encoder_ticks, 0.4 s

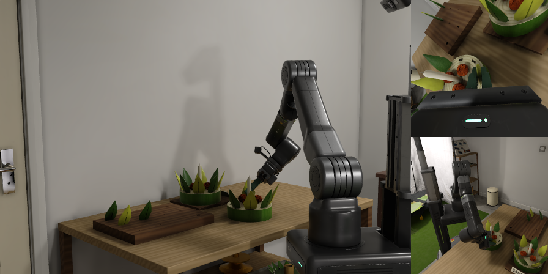R joints 86 56 69 51 74 87, 220 -531 74, 73 17 -66, -12 -92 -37, 8. Torso joints 450. Base. Camera 536 1431 533, -8 -99 -13, -100 8 -1
3028,2685,2834,2624,2886,3034,8,450,0,0,2048

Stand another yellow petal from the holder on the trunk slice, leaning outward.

3027,2684,2836,2624,2881,3030,21,450,0,0,2048
